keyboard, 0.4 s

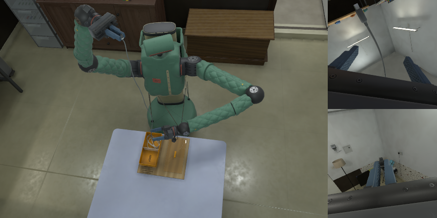R -249 710 761, 76 0 -65, -65 0 -76, 11. L -243 1552 733, -97 -9 -21, 22 -56 -80, 105. Base. Camera 1889, -10 85 51, 99 11 0

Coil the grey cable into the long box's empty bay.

R> a1 x11 L> a32 s6 e1 x70
